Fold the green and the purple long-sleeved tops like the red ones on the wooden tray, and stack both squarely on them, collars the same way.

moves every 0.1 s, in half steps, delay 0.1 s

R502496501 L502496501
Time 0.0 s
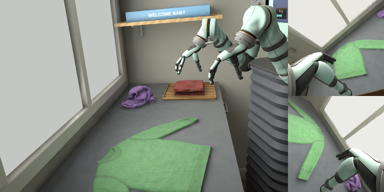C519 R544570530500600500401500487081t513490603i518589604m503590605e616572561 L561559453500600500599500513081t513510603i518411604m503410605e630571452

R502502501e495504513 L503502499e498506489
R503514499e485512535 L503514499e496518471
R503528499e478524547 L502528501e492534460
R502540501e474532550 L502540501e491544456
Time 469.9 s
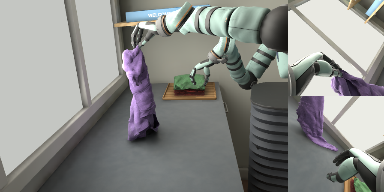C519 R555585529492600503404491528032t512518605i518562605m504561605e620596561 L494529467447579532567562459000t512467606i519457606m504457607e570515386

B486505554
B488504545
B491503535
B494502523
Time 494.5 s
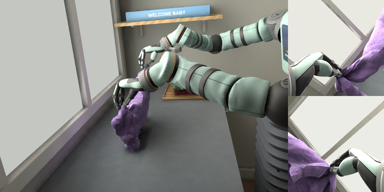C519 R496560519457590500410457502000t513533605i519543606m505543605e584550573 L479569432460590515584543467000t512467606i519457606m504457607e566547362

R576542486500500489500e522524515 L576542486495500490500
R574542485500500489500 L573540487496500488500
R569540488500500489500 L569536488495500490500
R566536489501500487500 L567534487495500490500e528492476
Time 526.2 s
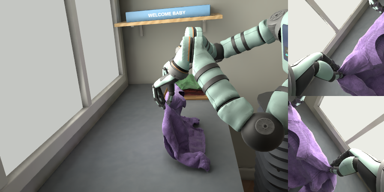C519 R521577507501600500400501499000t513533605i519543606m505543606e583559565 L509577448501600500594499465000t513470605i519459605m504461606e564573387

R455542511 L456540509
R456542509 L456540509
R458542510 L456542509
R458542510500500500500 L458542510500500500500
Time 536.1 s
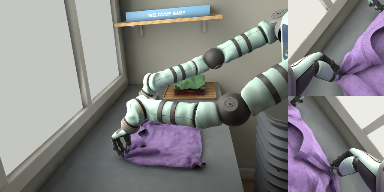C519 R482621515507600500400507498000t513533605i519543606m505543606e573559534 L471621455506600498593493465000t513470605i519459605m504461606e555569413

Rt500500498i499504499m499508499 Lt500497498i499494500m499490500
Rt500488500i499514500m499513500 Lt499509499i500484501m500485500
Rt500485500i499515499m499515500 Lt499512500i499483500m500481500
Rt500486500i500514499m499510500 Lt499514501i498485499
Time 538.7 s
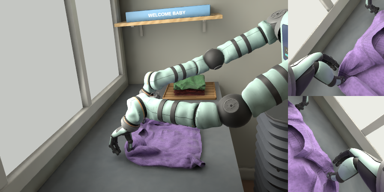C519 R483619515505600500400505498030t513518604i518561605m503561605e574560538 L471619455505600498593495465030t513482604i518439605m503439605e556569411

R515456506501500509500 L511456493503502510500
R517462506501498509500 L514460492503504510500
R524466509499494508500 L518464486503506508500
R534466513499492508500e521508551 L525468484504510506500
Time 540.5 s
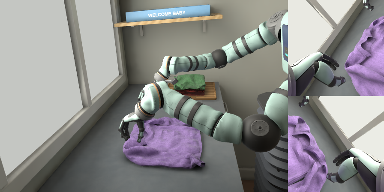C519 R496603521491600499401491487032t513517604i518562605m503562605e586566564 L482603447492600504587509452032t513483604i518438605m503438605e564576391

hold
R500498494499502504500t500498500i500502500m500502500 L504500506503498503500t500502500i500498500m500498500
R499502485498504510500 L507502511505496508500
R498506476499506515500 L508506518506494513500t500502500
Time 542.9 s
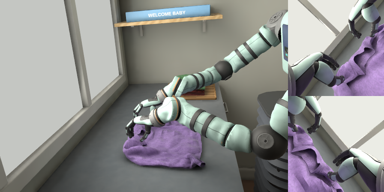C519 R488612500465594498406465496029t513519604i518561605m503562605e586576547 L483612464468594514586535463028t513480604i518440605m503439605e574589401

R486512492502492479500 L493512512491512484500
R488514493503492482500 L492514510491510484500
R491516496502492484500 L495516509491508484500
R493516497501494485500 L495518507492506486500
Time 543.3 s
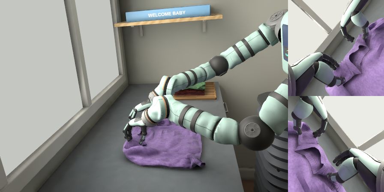C519 R485616498480598498403480489032t513518604i518562605m503562605e580569542 L481616467482598510586520454032t513483605i518439605m503438605e567583404

R494518498501496485500 L496520505493506489500
R498522499502496488500 L499522504493506489500
R501518498501496492500 L501518503497504492500
R502510501500498496500 L501510503498502495500
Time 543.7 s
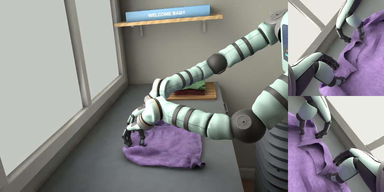C519 R483621498490599499402490485032t513517604i518562605m503562605e576565536 L481621467491599505585510449032t513483605i518439605m503438606e563579408

R504504501 L502504501
hold
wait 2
Rt500502500i500497500m500498500 Lt500496500i500502500m500503500
Rt500505500i500495500m500496500 Lt500494500i500504500m500506500
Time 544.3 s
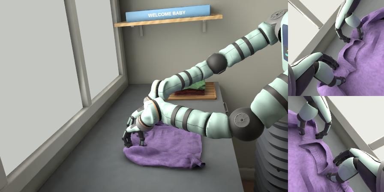C519 R483622498491600498402491485032t513517604i518562605m503562605e576564534 L481623467493600504585508449032t513483605i518439605m503438605e562578409

Ri500495500m500496500 Lt500494500i500504500
Ri500494500m500496500 Lt500495500i500504500m500506500
Rt500503501i500494500m500496501 Lt500495500i500504500m500506500
Ri500494500m500496501 Lt500496500i500504500m500506500
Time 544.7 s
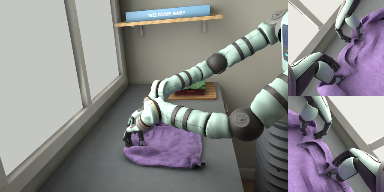C519 R483623498491600498402491485022t513522604i518555606m503557605e576565534 L481623468493600504585508449020t513476605i518443605m503445606e562578409

Rt500504500i500494500m500495500 Lt500495500i500504501m500506500
Rt500506500i500494500m500494500 Lt500495499i500504500m500506499
Rt500506500i500494500m500494500 Lt500495500i500505500m500506500
Rt500505500i500493500m500495500 Lt500495500i500506500m500506500
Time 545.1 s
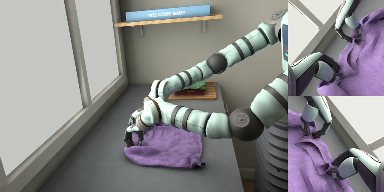C519 R483622498491600498402491485011t513526605i518549606m504551606e576565534 L481623467493600504585508449008t513471604i518448606m503452605e562578409

Rt500506499i500493499m500494499 Li500505500m500505500
Rt500507499i500492498m500494499 Lt500495500i500506500m500506500
Rm500494500 Lt500494500i500506500m500506500
Rt499502499m500495500 Lt500494500i500506499m500505499
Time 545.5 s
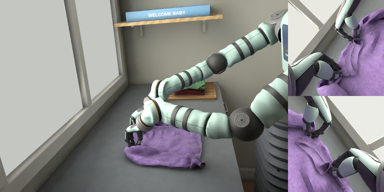C519 R483622498491600498402491485002t513529605i518543606m503545605e576565534 L481623467493600504585508449000t513467605i518454606m503458606e562578409

Ri500498499m500494499 Lt500492499i500507498
Rt500507498i499496499m500497498 Lt500491497m501505497
Rt501516495i499492497m500496497 Lt501482494i499512496m501507497
Rt502523492i498487494m501494496 Lt502475490i498516493m501509495
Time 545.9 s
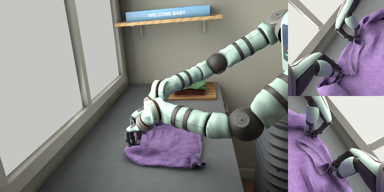C519 R483622498491600498402491485001t513529605i518543606m503542606e576564534 L481622467493600504585508449000t513466606i519456606m503459606e562578409

Rt502524490i498485493m501493496 Lt502473489i497516493m501510495
Li497516493
hold
hold
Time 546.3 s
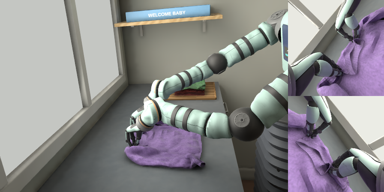C519 R483622498491600498402491485000t513530605i518542606m504543606e576565534 L481622468493600504585508449000t513464605i518458606m502462606e562578409

hold
Lm502507496
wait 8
R502490501 L500490500501500503500
R499484502499500502500 L497484501
R499478502500500504500 L497478503501500503500
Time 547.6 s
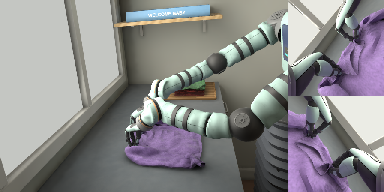C519 R483622498491600498402491485000t513530605i518542606m504543606e576564534 L480622468492600505585509449000t513463605i518458606m503462606e562578409

R499474502500500504500 L495474502501500503500
R499472504499500504500 L493472502502500505500
R497474501499500504500 L495474502
R497476501499500504500 L497478501503500503500
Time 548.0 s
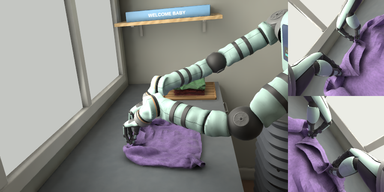C519 R482617498488599498402488485000t513530605i518542606m504543606e575564536 L478617468489599506585512449000t513463605i519458606m503462606e561577408

R499480502 L497480501
R502488501499500502500
L502494501
hold
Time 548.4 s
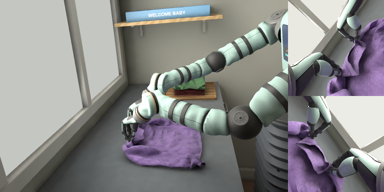C519 R481614498486599497402486485000t513530605i518542606m504543606e575563537 L477614468488599507585514449000t513463605i518458606m503462606e561576408

hold
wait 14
B504500500
B515500500
B528500500
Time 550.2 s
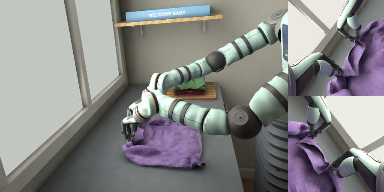C519 R480613498486599498402486485000t513530605i518542606m504543606e575563537 L477613468488599507585514449000t513463605i518458606m503462605e560576408

B536500500
B535500500
B525500500
hold
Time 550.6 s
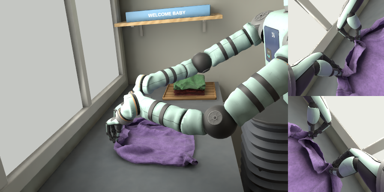C519 R464616502487599497402487485000t513530605i518542606m504543606e561563539 L460616471489599507585513449000t513463605i518458606m503462605e546576411

hold
hold
hold
hold
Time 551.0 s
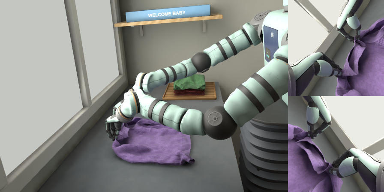C519 R466613501485599498402485485000t513530605i518542606m504543606e559563541 L462613471488599507585514449000t514463605i518458606m503462606e545577411

hold
hold
hold
hold
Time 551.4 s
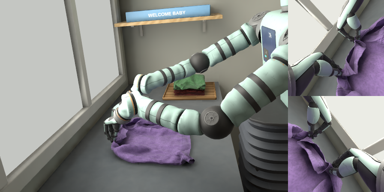C519 R464615502487599497402486485000t513530605i518542606m504543606e559563540 L460614471489599507585513449000t513464605i519458606m503462606e544576411

hold
hold
hold
hold
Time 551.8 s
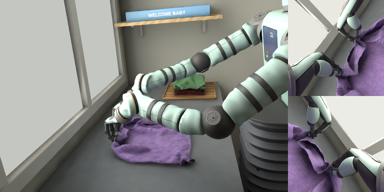C519 R464614501486599497402486485000t513530605i518542606m504543606e559563540 L461614471488599507585514449000t513464605i519458606m503462606e544576411

hold
hold
hold
hold
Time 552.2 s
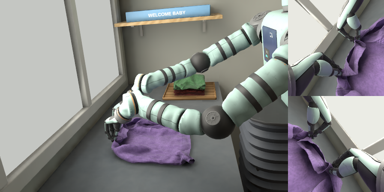C519 R464614501486599497402486485000t513530605i518542606m504543606e559563540 L461614471488599507585514449000t513463605i518458606m503462606e544576411

L502496501
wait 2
R502498501501502498500 L497500501498498499500
R500502500501504496500 L493504502499496497500
R498508499501504496500 L490508503499494497500
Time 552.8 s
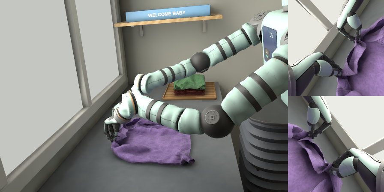C519 R464614501487599498402487486000t513530605i518542606m504543606e558563540 L460615471489599506585513450000t513463605i518458606m503462606e544576412

R499512497501504496500 L490510503497494497500
R498514499501504496500 L491514501495494496500
R500514500500504496500 L494514500497496497500
R502512501500502496500 L498512499499496497500
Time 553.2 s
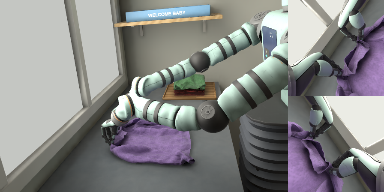C519 R463618501490600499401490488000t513530605i518542606m504543606e557561534 L458618472492600504588509453000t514463605i518458606m503462606e542574416

R503508499501500496500 L500510500499496497500
R504502501
R506498502
L504496501
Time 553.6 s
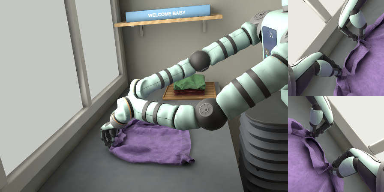C519 R462621501493600499401493489000t513530605i518542606m504543606e556559529 L457620471493600503589507455000t513463605i519458606m503462606e542573418

hold
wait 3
R508494501
hold
hold
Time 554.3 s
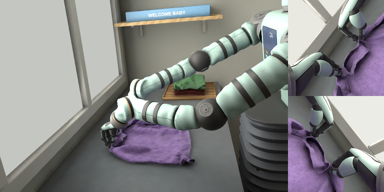C519 R463621501493600499401493489000t513530605i518542606m504543606e556559529 L457621472493600503589507455000t513463605i519458606m503462606e542573418

hold
R506496502
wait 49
Rt502523491
Rt501516494i499492497m500498498 Lt501485494i498509496m501501498
Rt500502498i500505499m500507499 Lt500502498i499494500m500488500
Rt500492500i500514500m500514500 Lt500514499i499488499m500484500
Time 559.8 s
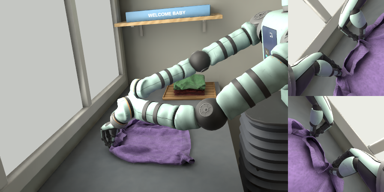C519 R463620501493600499401493489000t513530605i518543606m504543605e556559530 L457620472493600503589507455000t513464605i518457606m503461606e542573418

Rt500490500i500516500m500514500 Lt500517499i500484500m500482500
Rt500489500i500513499 Lt500516499i500488499
Rt500495500i500505500m500503500 Lt500507500i500494500m501494500
Li500500499m500499500
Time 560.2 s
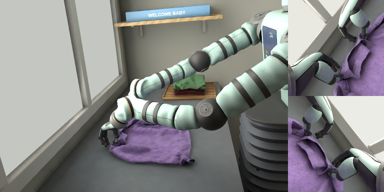C519 R463621501493600499401493489023t513522605i517557605m504558605e556559530 L457621472493600503589507455022t513477604i518442606m503443605e542573418

Li500501500
Rt500501500i500499500 Lt500499500
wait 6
R506488500t500496500i500504500m500504500 L503490499t500504500i500496500m500496500
R506480500499502502500 L504480500501500503500
